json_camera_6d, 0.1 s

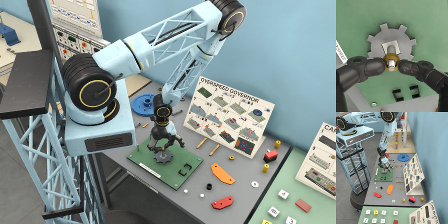R -23 180 1427, 0 74 67, 85 -36 39, 17, tips 0 -22 158, 30 107 171, 0 18 160, -30 95 176. Base. Camera 1151, 0 -75 -66
{"arm": {"position": [-0.023, 0.180, 1.427], "rotation": [-0.533, -0.563, 0.631, 0.846, -0.359, 0.394], "gripper": 0.017, "thumb": [0.000, -0.022, 0.158], "index": [0.030, 0.107, 0.171], "middle": [0.000, 0.018, 0.160], "ring": [-0.030, 0.095, 0.176]}, "base": [0.000, 0.000, 0.000]}

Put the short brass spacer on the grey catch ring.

{"arm": {"position": [-0.023, 0.186, 1.432], "rotation": [-0.533, -0.564, 0.631, 0.846, -0.359, 0.393], "gripper": 0.002, "thumb": [0.000, -0.013, 0.154], "index": [0.030, 0.108, 0.170], "middle": [0.000, 0.005, 0.154], "ring": [-0.030, 0.094, 0.176]}, "base": [0.000, 0.000, 0.000]}
